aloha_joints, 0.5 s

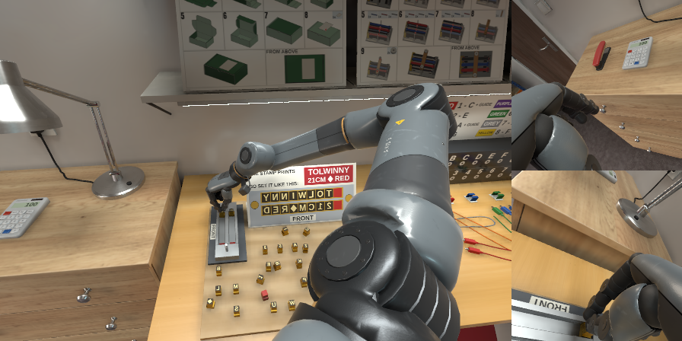R joints 47 103 -82 100 -46 21 133, 507 -394 961, -1 1 -100, 91 41 0, 0, tips 16 43 123, 24 51 124, 6 44 72, -13 40 64. L joints 42 56 -21 124 51 -99 50, 570 208 1183, 0 0 -100, -100 0 0, 96, tips 17 13 122, 29 -106 123, 6 -107 125, -18 -107 121. Torso joints 726. Base. Head -51 38. Camera 106 -68 1494, 50 -61 -61, -78 -63 0
[0.738, 0.980, -0.360, 2.159, 0.888, -1.728, 0.876, 1.00, 0.017, 0.013, 0.122, 0.029, -0.106, 0.123, 0.006, -0.107, 0.125, -0.018, -0.107, 0.121, 0.824, 1.792, -1.432, 1.745, -0.796, 0.373, 2.318, 0.00, 0.016, 0.043, 0.123, 0.024, 0.051, 0.124, 0.006, 0.044, 0.072, -0.013, 0.040, 0.064, 0.726, 0.000, 0.000, 0.000, -0.888, 0.656]

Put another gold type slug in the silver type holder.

[0.736, 0.980, -0.359, 2.159, 0.888, -1.727, 0.876, 1.00, 0.017, 0.013, 0.122, 0.029, -0.106, 0.123, 0.006, -0.107, 0.125, -0.018, -0.107, 0.121, 0.839, 1.744, -1.490, 1.719, -0.812, 0.302, 2.344, 0.00, 0.019, 0.054, 0.119, 0.023, 0.039, 0.119, 0.006, 0.044, 0.067, -0.013, 0.041, 0.059, 0.726, 0.000, 0.000, 0.000, -0.886, 0.656]
